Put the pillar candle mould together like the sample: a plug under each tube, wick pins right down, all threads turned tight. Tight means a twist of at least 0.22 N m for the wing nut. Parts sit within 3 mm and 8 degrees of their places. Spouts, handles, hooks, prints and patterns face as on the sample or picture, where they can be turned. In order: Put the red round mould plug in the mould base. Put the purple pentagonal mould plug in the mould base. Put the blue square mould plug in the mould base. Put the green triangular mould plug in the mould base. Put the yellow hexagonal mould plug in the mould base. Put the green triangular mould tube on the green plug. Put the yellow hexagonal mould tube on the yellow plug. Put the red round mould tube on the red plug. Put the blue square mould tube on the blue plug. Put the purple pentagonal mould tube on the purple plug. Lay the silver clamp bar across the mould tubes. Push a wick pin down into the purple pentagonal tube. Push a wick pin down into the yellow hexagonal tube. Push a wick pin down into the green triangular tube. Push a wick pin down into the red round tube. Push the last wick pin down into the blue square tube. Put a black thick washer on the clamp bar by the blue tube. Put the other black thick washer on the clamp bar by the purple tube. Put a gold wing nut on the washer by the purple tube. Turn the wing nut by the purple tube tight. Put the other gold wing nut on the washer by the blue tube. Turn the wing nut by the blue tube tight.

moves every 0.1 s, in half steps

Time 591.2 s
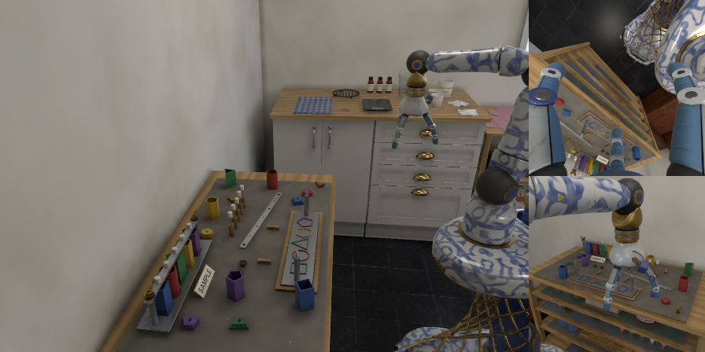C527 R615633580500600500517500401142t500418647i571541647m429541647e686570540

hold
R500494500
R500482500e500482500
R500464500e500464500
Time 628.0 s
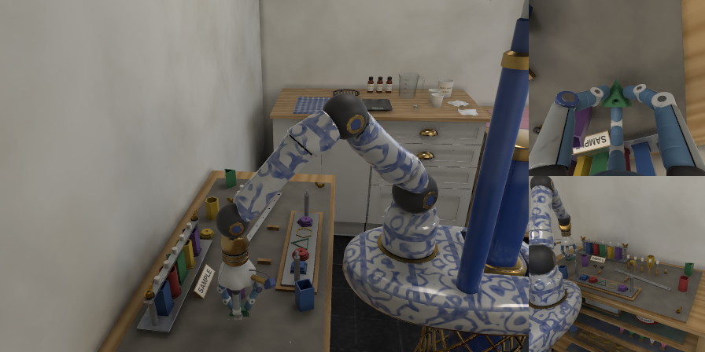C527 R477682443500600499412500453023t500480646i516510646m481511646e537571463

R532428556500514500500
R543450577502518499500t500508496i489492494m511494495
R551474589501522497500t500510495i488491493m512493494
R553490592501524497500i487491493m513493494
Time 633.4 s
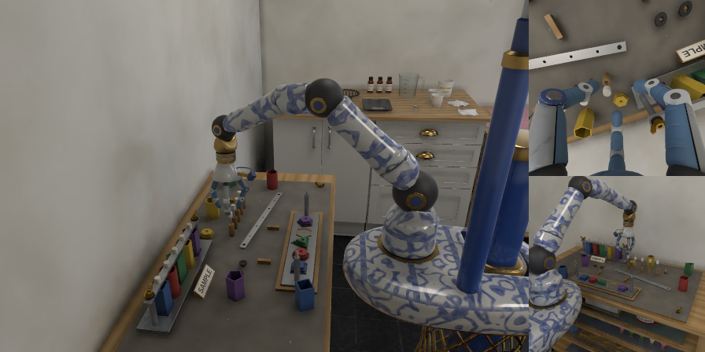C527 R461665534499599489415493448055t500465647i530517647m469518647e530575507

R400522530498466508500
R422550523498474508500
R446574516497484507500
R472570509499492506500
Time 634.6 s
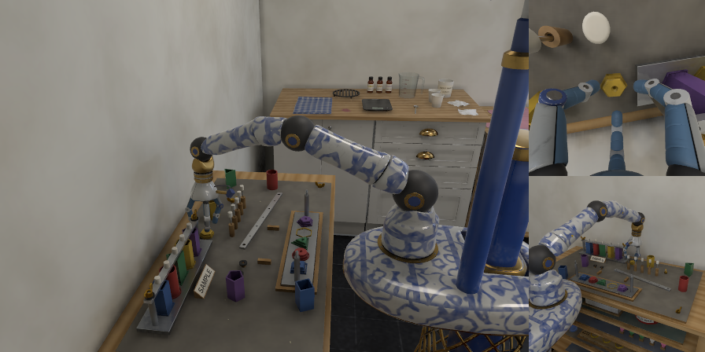C527 R443686539496599486429488431055t500465647i530517647m469518647e516600515

R501540502t500502500i498499500m502498500
R503528508t500504499i494496498m506496498
R505514516t500502500i499499500m502499500
R509504521
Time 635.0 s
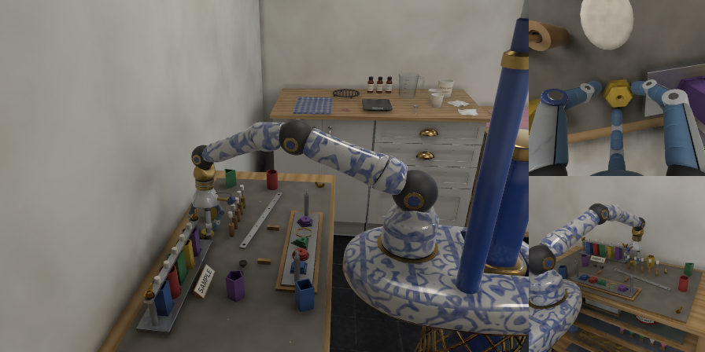C527 R443692540496599486429488431047t500468646i527515646m473516646e516603517

R508502523
R509500525i501501500
R509500525
R509498525
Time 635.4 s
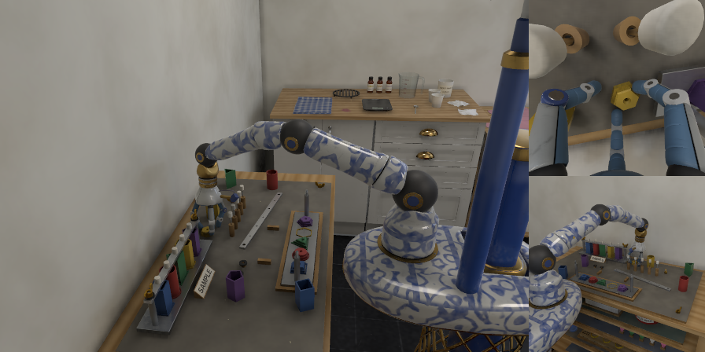C527 R445692545496599486429488431050t500467647i529517647m472517647e516603519

R509500525
R508500523
R507500522
R506498520
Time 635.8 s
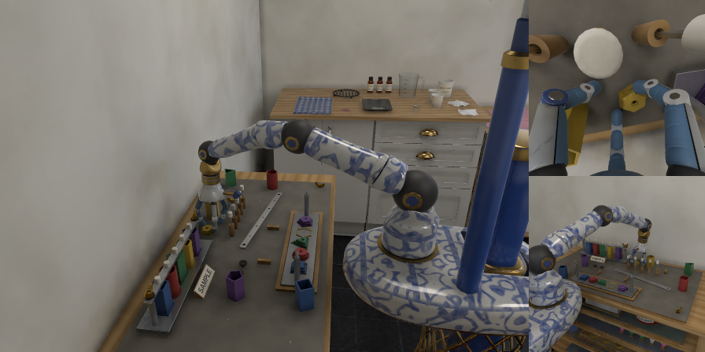C527 R447692550496599486429488431050t500467647i529517647m472517647e517604522

R504498514t500498500i502501500m498501500
R501500497e497498492
R496498486t500498500e496496486
R496480486e498488487
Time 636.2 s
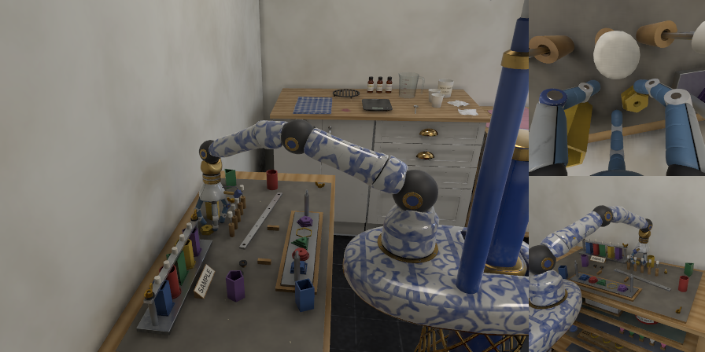C527 R447692551496599486429488431053t500465647i530517647m470517647e517604521

R497464492503500501500
R497462492511500498500
R496468491517500493500
R496476491517500493500
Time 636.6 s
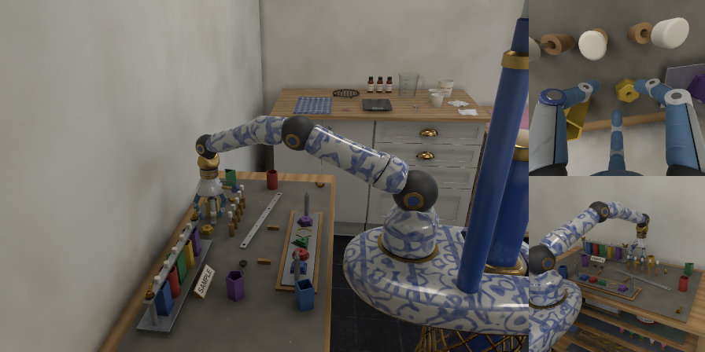C527 R446685549498600493429494430054t500465647i531518647m470518647e517600517

R497484492514500496500
R499492496
hold
hold
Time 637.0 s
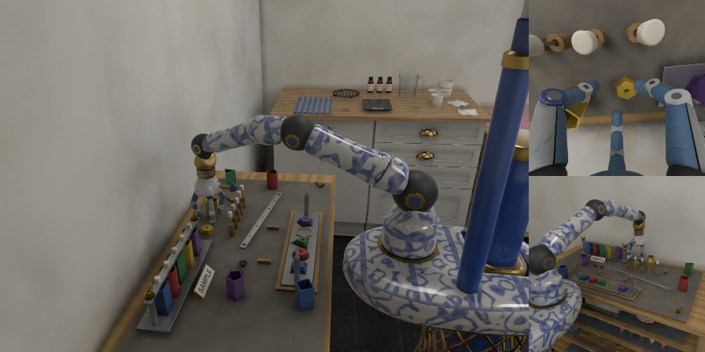C527 R446683548500600499429499430054t500465647i531518647m470518647e516598513

R500482500502496499500
R499468498502490499500
R497476495500480500500
R494498494499468498500
